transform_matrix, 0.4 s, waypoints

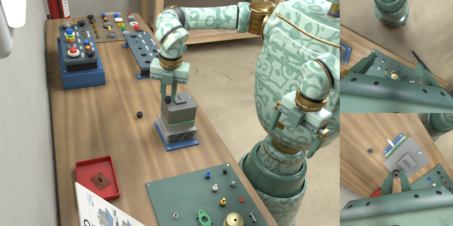R 490 -210 176, -2 -1 -100, -68 74 1, 19. L 340 137 198, 0 -1 -100, 0 100 -1, 110. Base. Camera 958 368 740, -49 -59 -65, -80 59 6
right matrix: -0.736 -0.677 -0.020 0.490 -0.676 0.736 -0.011 -0.210 0.022 0.006 -1.000 0.176; gripper: 0.019
left matrix: -1.000 -0.001 0.001 0.340 -0.001 1.000 -0.008 0.137 -0.001 -0.008 -1.000 0.198; gripper: 0.110
base: 0.000 0.000 0.000

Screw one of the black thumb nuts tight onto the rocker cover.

right matrix: -0.736 -0.677 -0.012 0.490 -0.676 0.736 -0.015 -0.210 0.019 -0.003 -1.000 0.176; gripper: 0.030
left matrix: -1.000 -0.001 -0.001 0.340 -0.001 1.000 0.000 0.137 0.001 0.000 -1.000 0.198
base: 0.000 -0.001 0.000
